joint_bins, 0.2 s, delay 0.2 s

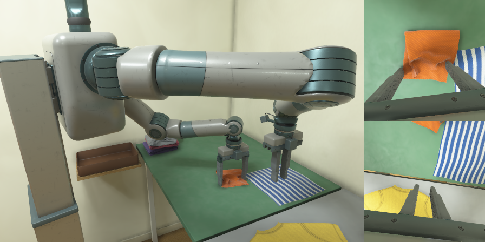R joints 93 55 -117 103 85 -65 -31, 570 -366 932, 0 0 -100, 98 -18 0, 30. L joints 40 -13 -49 64 22 -99 127, 579 -133 795, 0 0 -100, 97 -22 0, 112. Torso joints 821. Base. Camera -124 -812 1414, 51 79 -33, 83 -55 -3

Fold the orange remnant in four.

128 128 128 128 128 128 128 59 128 128 128 128 128 128 128 222 128 128 128 128
